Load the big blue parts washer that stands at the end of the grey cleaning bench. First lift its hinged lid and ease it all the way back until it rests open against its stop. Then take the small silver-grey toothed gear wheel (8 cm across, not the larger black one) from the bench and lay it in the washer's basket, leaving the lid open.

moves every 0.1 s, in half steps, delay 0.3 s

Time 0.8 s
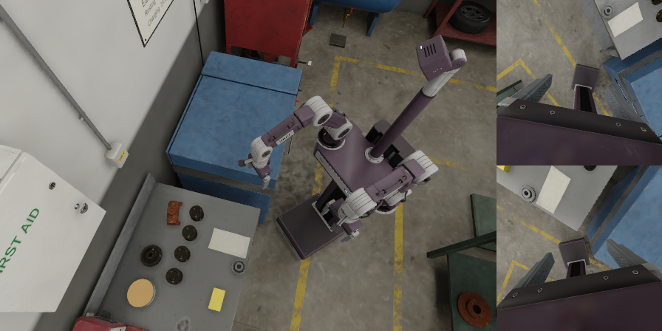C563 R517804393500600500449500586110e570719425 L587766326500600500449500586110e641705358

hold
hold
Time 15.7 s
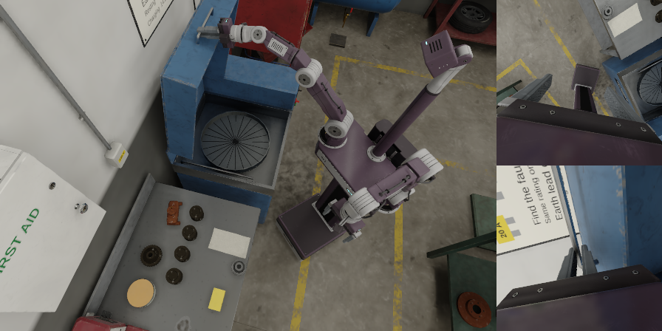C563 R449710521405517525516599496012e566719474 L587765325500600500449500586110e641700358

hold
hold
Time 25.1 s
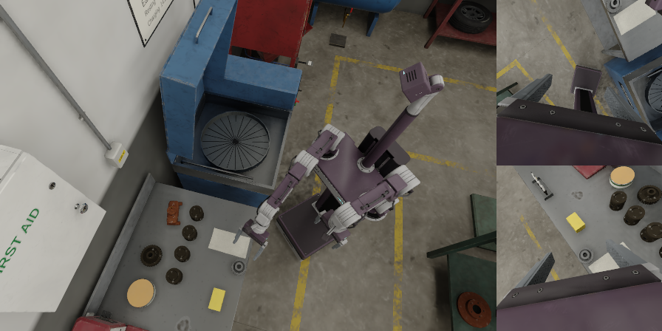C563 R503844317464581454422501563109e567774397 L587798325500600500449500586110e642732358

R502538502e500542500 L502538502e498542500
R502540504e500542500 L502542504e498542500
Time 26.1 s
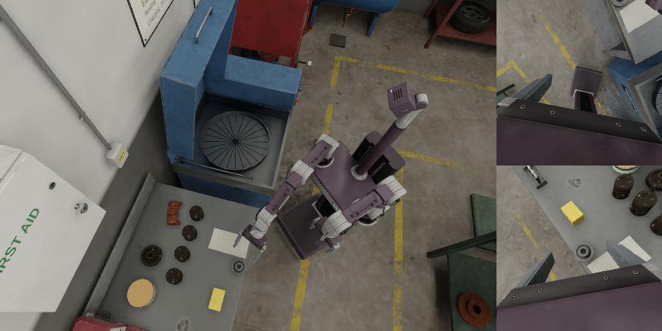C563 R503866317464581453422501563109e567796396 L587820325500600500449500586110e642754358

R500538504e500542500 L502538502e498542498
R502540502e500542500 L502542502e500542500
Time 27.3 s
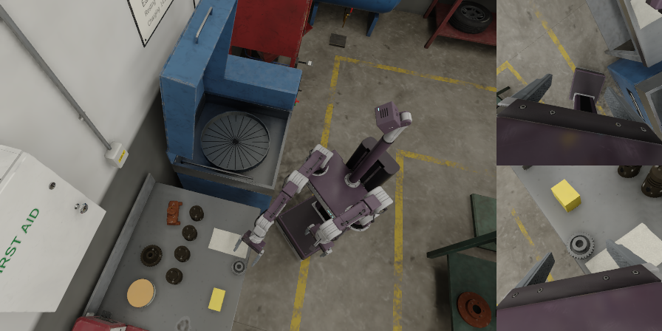C563 R503893317464581453422501563109e567823396 L587847325500600500449500586110e642780358

R502516502e500524500 L502518502e500528500
R502508504e500514500 L502510502e500514500
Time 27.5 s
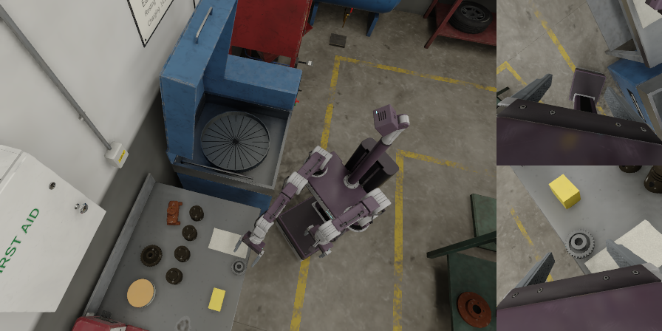C563 R503897317464581453422501563109e567827396 L587851325500600500449500586110e641785358

hold
hold
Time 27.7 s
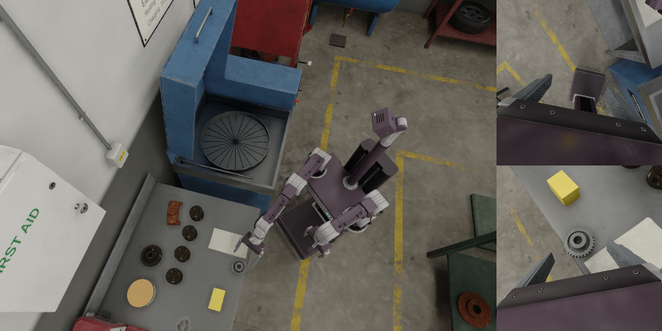C563 R503900317464581453422501563109e568831397 L587854325500600500449500586110e641789358

R500502500
R495510494496500504500
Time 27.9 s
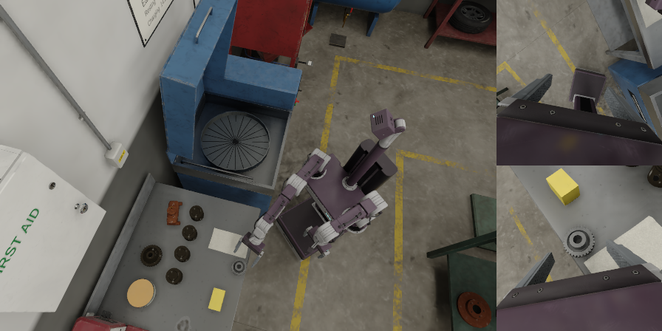C563 R503901317464581453422501563109e568833397 L587855325500600500449500586110e642791358

R492518487493500509500
R488528479489500511500
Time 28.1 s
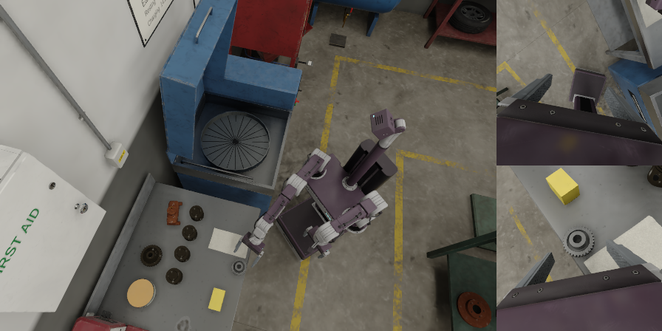C563 R503901317464581453422501563109e568833397 L587855325500600500449500586110e642791358

R481536474485500512500
R481538474487500512500
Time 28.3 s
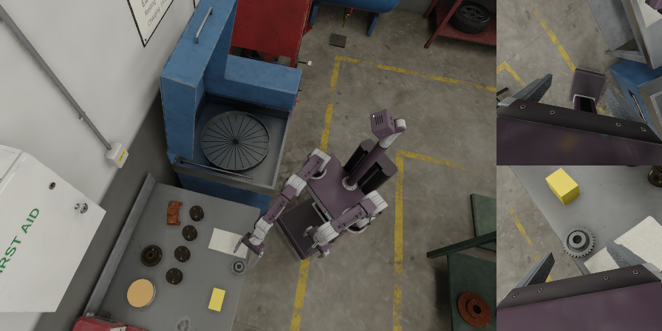C563 R503902316463580453422501563109e567833396 L587855325500600500449500586110e641791358

R481536478489500509500
R486530480
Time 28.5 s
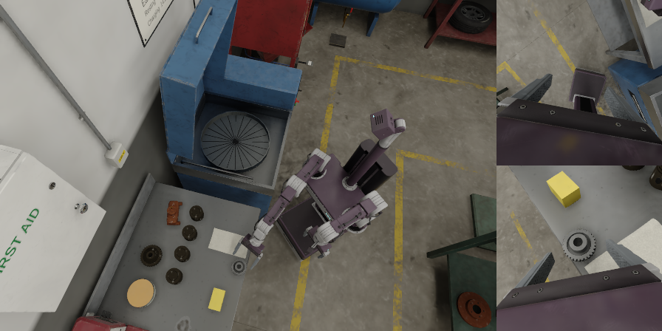C563 R502905314460577450422500563109e567835396 L587855325500600500449500586110e641791358

R488524485496500504500
R495512493
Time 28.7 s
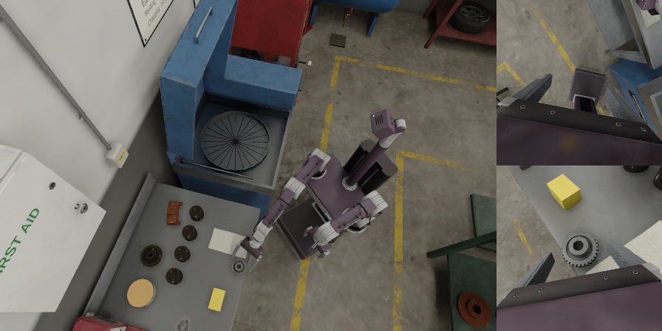C563 R499910311457573447422500563109e567840394 L587855325500600500449500586110e641791358

hold
R500498502498500500500
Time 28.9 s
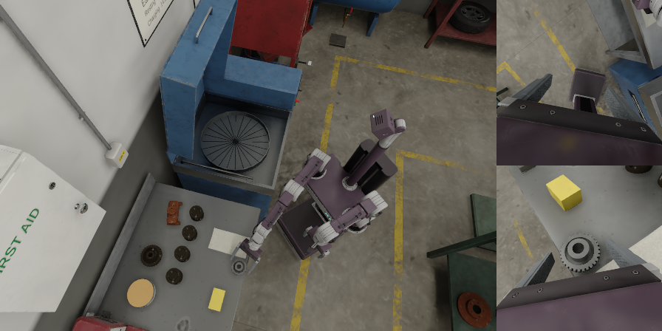C563 R498913309456571445422500562109e566845393 L587855325500600500449500586110e641791358

hold
hold
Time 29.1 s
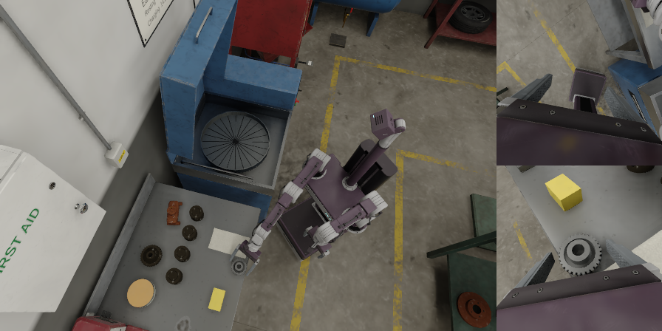C563 R497915307455570444422499562109e565848393 L587855325500600500449500586110e641791358

R502498502500500500460
R502498502500500500460
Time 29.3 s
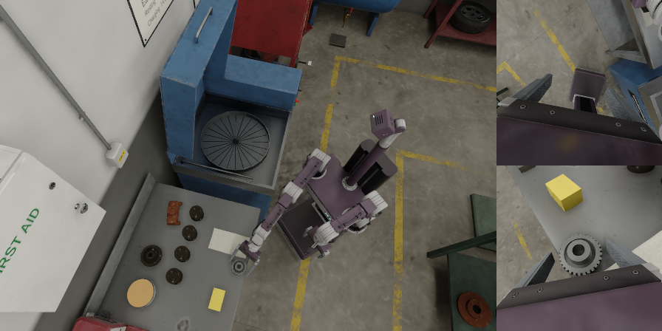C563 R497915307455569444422500562109e565848393 L587855325500600500449500586110e642791358

R502498502500500500460
R502498502500500500460
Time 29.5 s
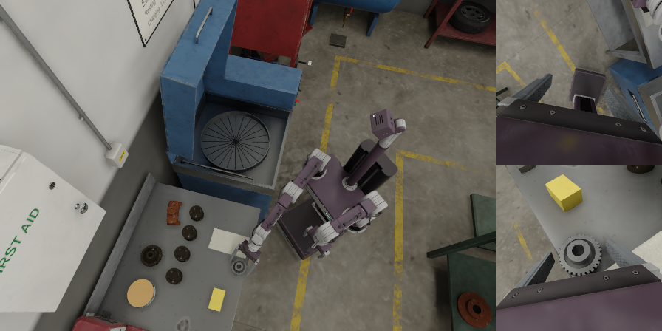C563 R496915307455569444422500562109e565848393 L587855325500600500449500586110e641791358

R502498502500500500490
R502498502500500500490
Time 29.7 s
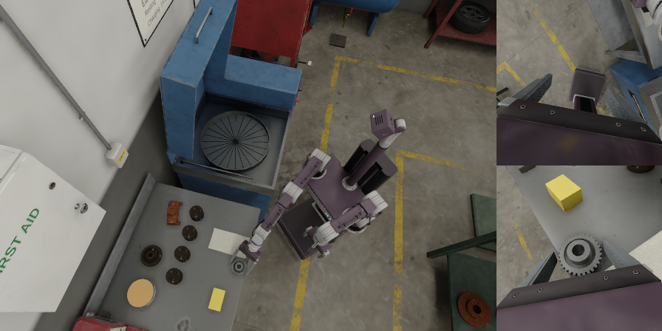C563 R497915307455569444422500562086e565848393 L587855325500600500449500586110e641791358

R502498502500500500490
hold
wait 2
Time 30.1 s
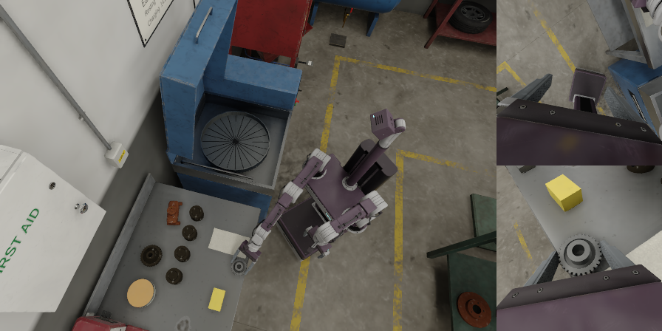C563 R497915307455569444422500563087e565848393 L587855325500600500449500586110e641791358

hold
R500484504
R501466506
R498444516
R494430533498502500500
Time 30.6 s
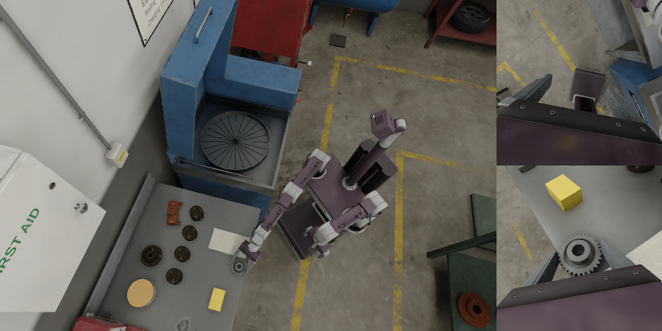C563 R497915307455570444422500563087e565848393 L587855325500600500449500586110e641791358

R479428559498506500500
R463436581500508500500
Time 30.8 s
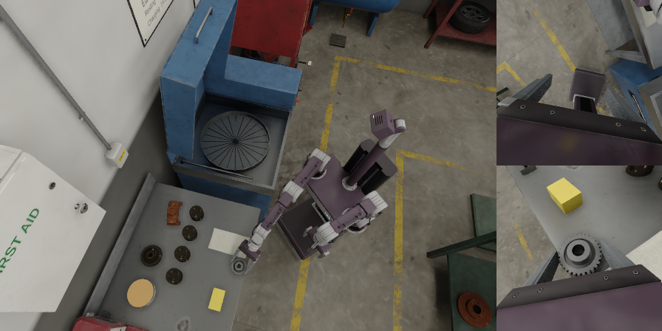C563 R496911308455570444422500562087e566846393 L587855325500600500449500586110e641791358

R452452594500508500500
R447462599500510500500
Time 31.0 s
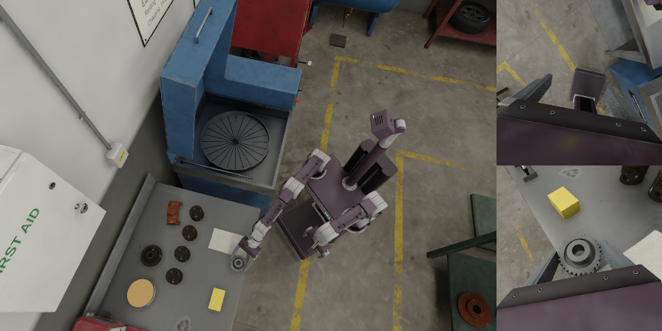C563 R495904312454569444423500563087e566839395 L587855325500600500449500586110e642791358

R443470601500512500500
R445474603500512500500
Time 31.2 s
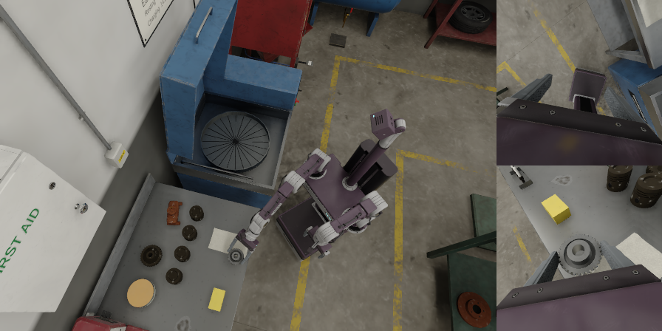C563 R492899318453569445424500565087e565831400 L587855325500600500449500586110e642791358

R448478605500512502500
R450482606500514502500
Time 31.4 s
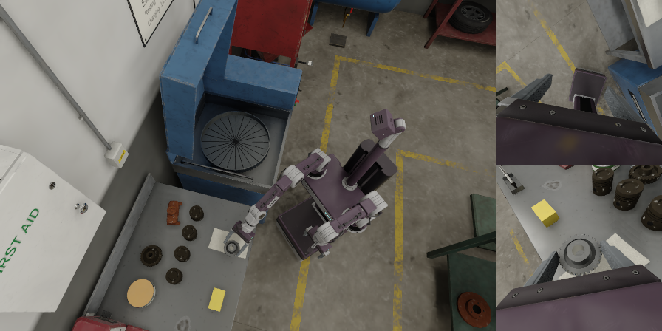C563 R485894331451569447427500568087e564825405 L587855325500600500449500586110e641791358

R452484606500514500500
R454486606500514500500
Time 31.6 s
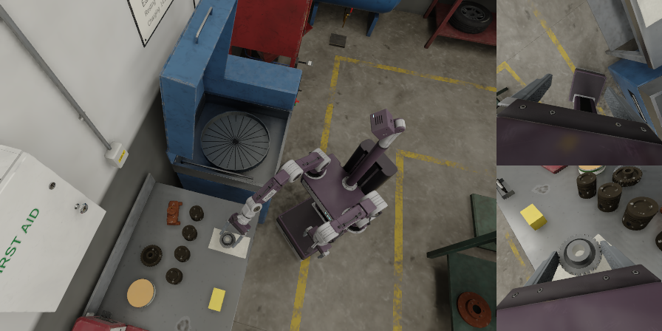C563 R479892342449569449430500571087e562822411 L587855325500600500449500586110e641791358

R458488609502514500500
R462490611502514502500
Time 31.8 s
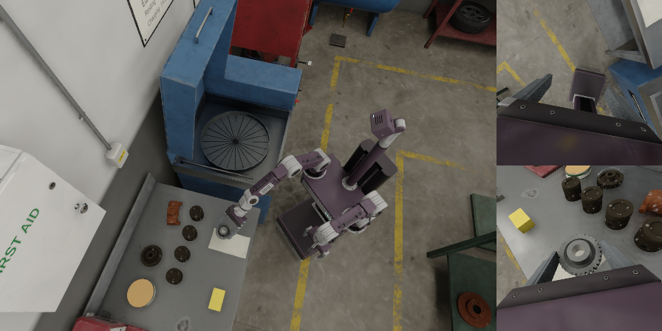C563 R474891353446569452433500575087e561819416 L587855325500600500449500586110e642791358

R464490611500514502500
R466490611500514500500
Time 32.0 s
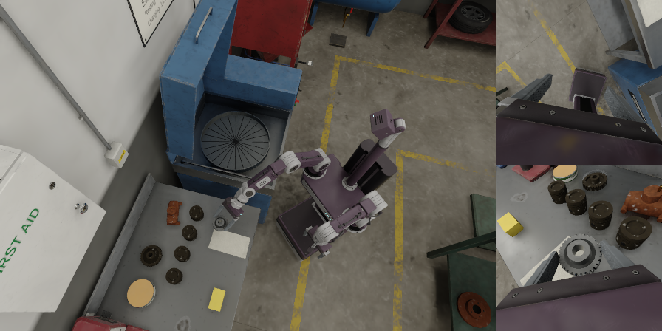C563 R469890364444569455437500578087e559817421 L587855325500600500449500586110e642791358

R473494612500514500500
R475494614500516500500
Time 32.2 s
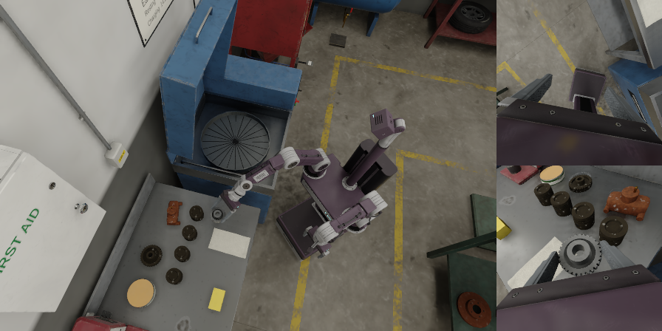C563 R465889373442570457440500580087e558815426 L587855325500600500449500586110e641791358

R479494615500516500500
R483496615500514502500
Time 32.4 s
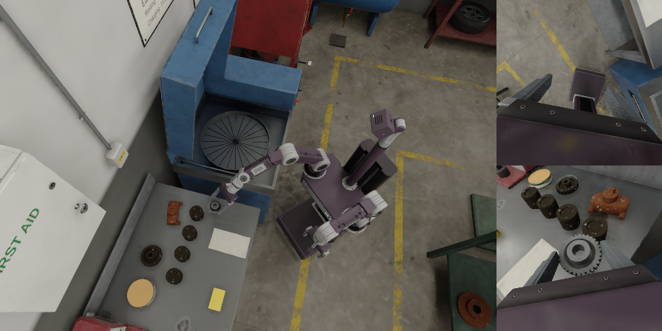C563 R461888385440570460444500583087e557814431 L587855325500600500449500586110e642791358

R485498614502514502500
R489498614502516500500
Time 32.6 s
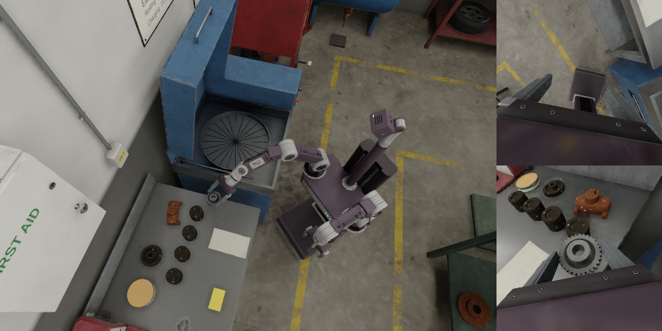C563 R458888397438569463449500586087e557813436 L586855326500600500449500586110e641791358

R493498614500516500500
R497498613500516500500
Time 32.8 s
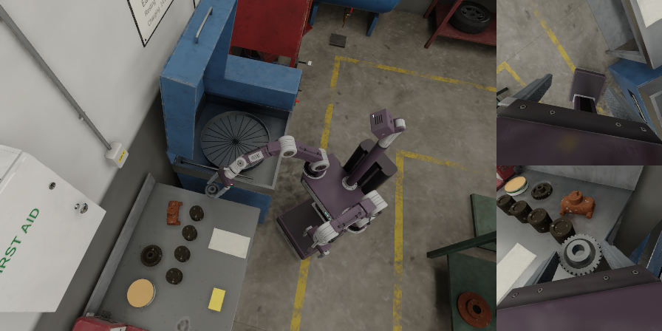C563 R456888413436569467454500589087e557812441 L587855326500600500449500586110e641791358

R501500615500516500500
R503502616500516502500
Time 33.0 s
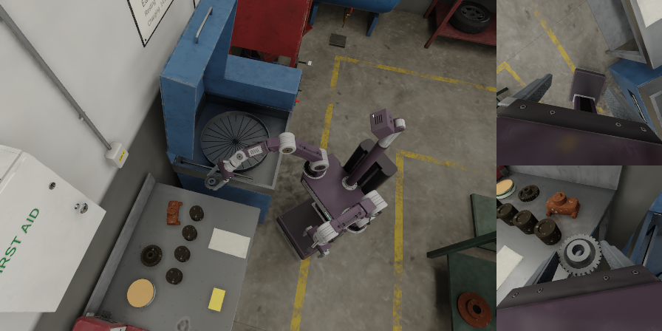C563 R454888425434570471460500591087e556812445 L586855326500600500449500586110e641791358

R507504614500516502500
R511504613502516500500
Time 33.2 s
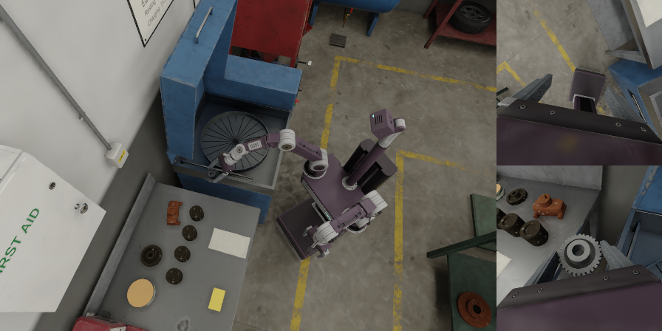C563 R454888437433570475465500594087e557812450 L586855326500600500449500586110e641791358

R515506613502516500500
R517508613500516500500
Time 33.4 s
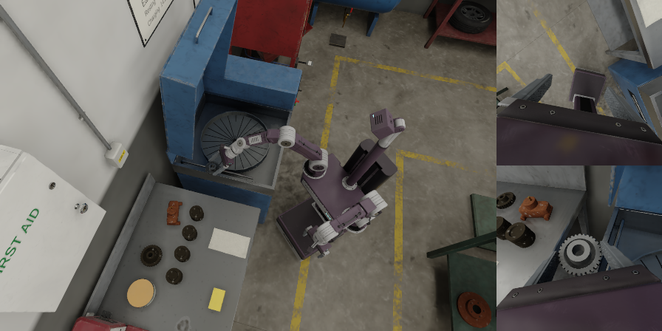C563 R454889450431569478470500595087e557812455 L586855326500600500449500586110e641791358

R521512612500518500500
R523514610502518502500
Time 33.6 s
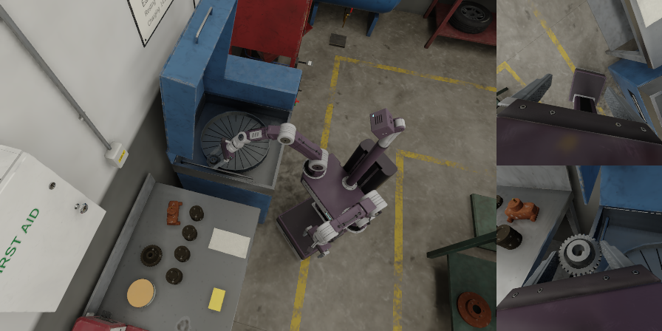C563 R455890459431569481474500597087e557812460 L586855326500600500449500586110e641791358

R527518610502516502500
R528522607500516500500
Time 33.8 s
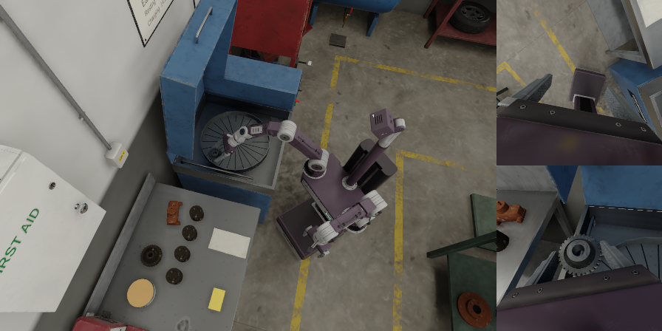C563 R457892474430570486481501598087e558813465 L586855326500600500449500586110e641791358

R528530605500516500500
R530536603500516500500
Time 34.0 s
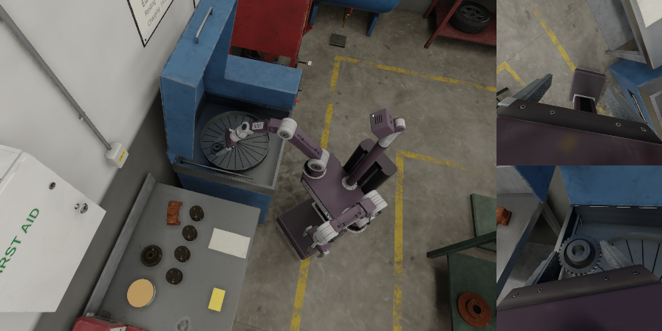C563 R459894486428569491488500599087e559814469 L586855326500600500449500586110e641791358

R529546597500514500500
R526556590502512502500
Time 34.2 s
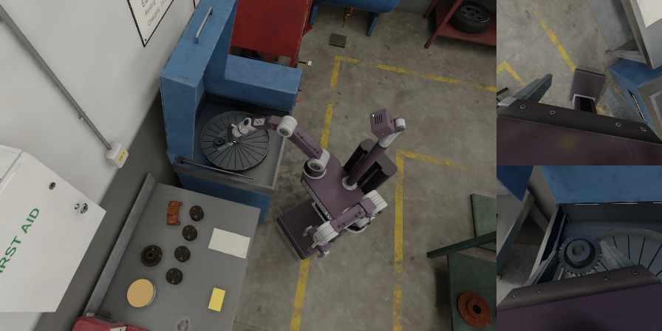C563 R461896495428569494492500600087e559816474 L586855326500600500449500586110e641791358

R521570576502512502500
R515584563502510500500
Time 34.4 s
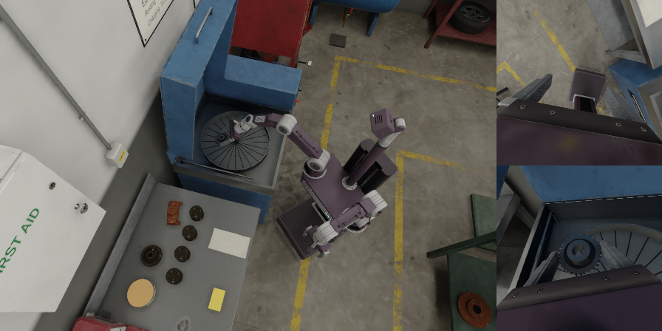C563 R464900507428570498498501600087e559820479 L586855326500600500449500586110e641791358

R507592543500506500500
R503592526500504500500
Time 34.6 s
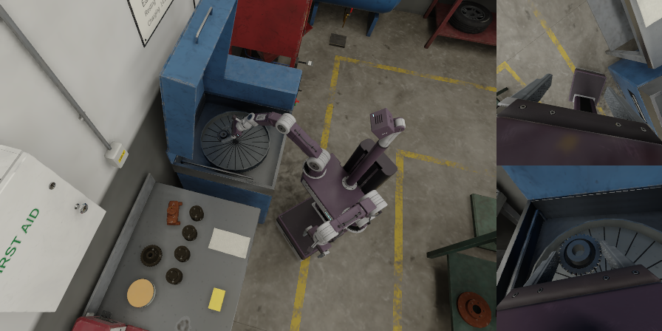C563 R467909519428569502503500600087e559824484 L587855326500600500449500586110e641791358

R501580512
R500564504
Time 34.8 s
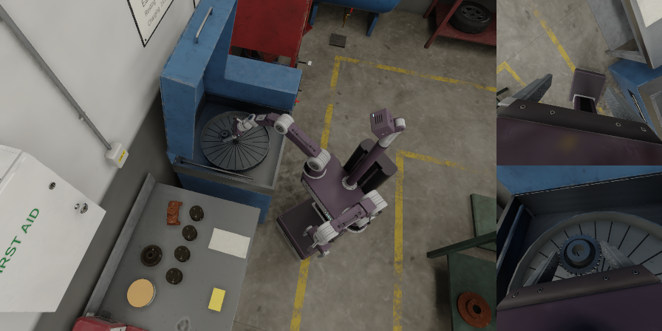C563 R468919525428570504506500600087e558832489 L587855326500600500449500586110e641791358

R500546500
R502532498
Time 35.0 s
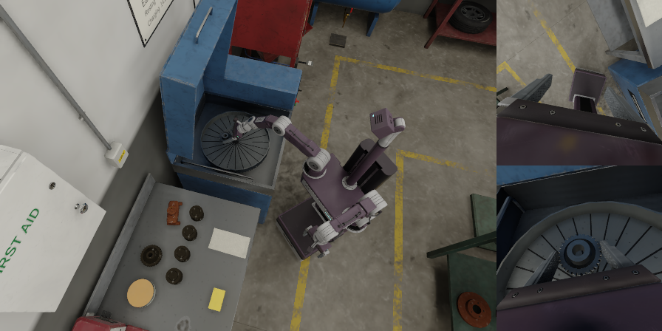C563 R468929528429570505507500600087e556840492 L586855326500600500449500586110e641791358

R502522496
R502516496
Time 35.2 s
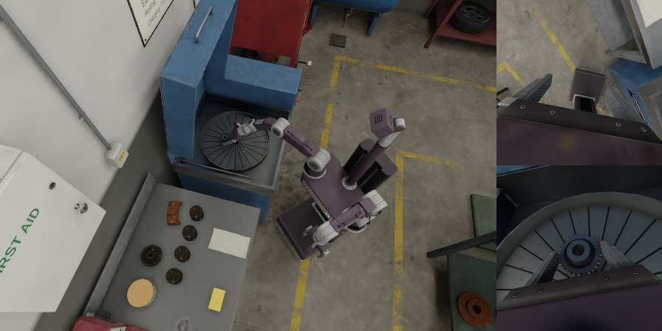C563 R468936528429570505507500600087e555846493 L586855326500600500449500586110e641791358

R502506498
hold
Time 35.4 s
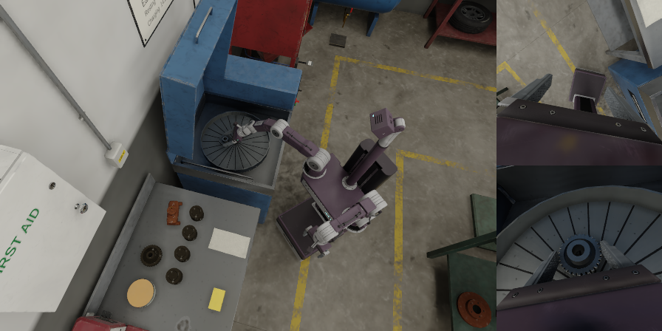C563 R468939528429570505507500600087e555850493 L587855326500600500449500586110e641791358

hold
hold
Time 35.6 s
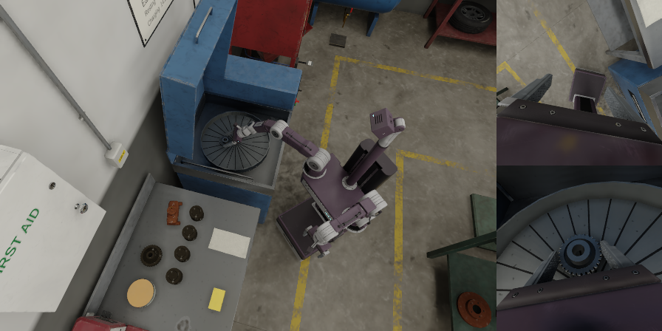C563 R468941528429570505507500600087e555852493 L587855326500600500449500586110e641791358

hold
R504494496500500502500
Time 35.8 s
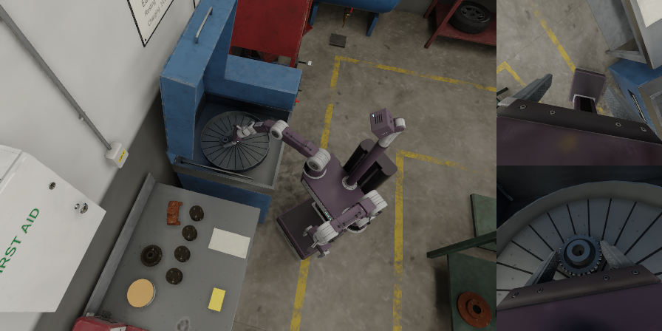C563 R468941528429570505507500600087e554853493 L587855326500600500449500586110e641791358

hold
hold
R502496498
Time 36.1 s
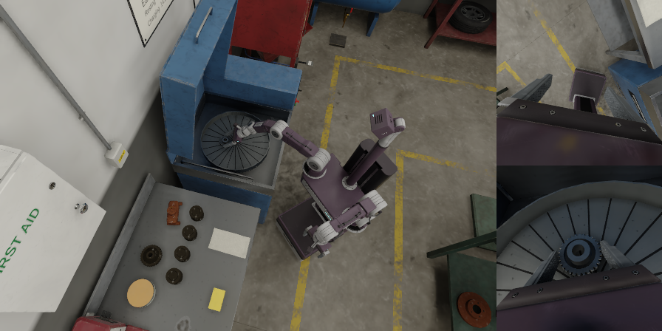C563 R468941528428570505507500600087e554853493 L587855326500600500449500586110e641791358

hold
R502498498500500500523
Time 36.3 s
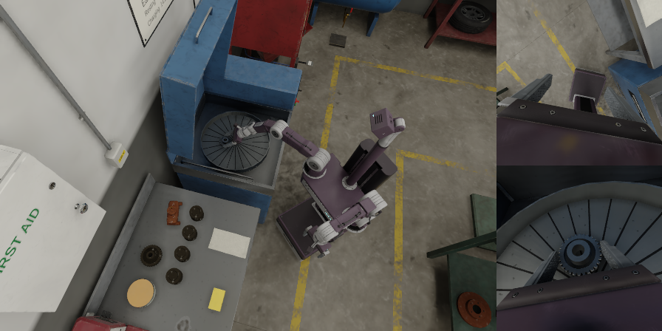C563 R468941527428569505507500600087e554852493 L586855326500600500449500586110e641791358

hold
hold
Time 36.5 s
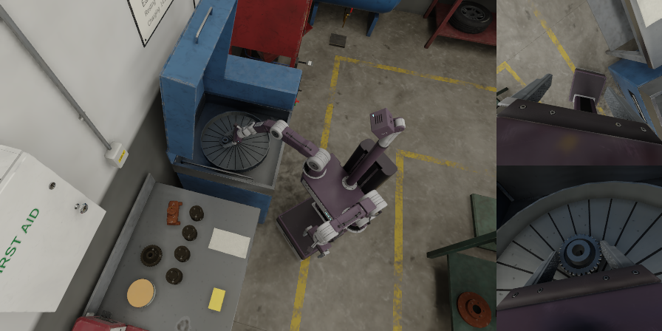C563 R468941527428569505507500600087e554852493 L587855326500600500449500586110e641791358

hold
R504496500
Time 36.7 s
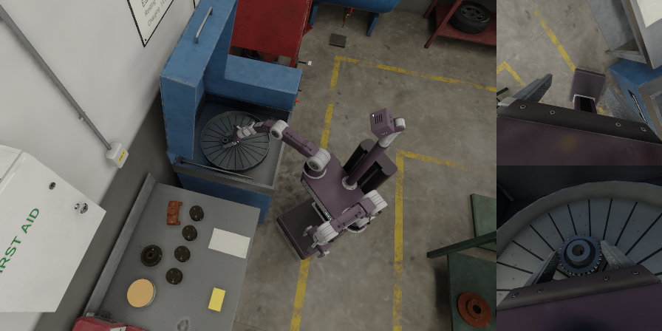C563 R468941527428569505507500600088e554852493 L587855326500600500449500586110e641791358

R508486499
R514474498
R522458497
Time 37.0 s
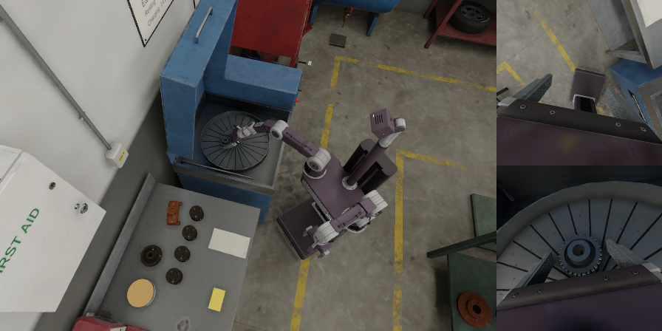C563 R468941527428569505507500600110e554852493 L587855326500600500449500586110e641791358

R530442497500500498500
R538426496499500492500
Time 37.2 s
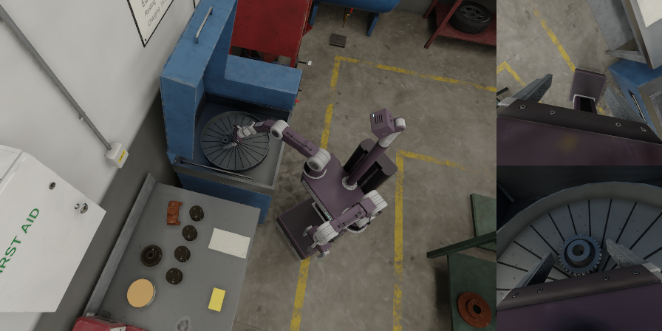C563 R468940527428569505507500600110e555851493 L587855326500600500449500586110e641791358

R546414495498500486500
R550406494498500484500
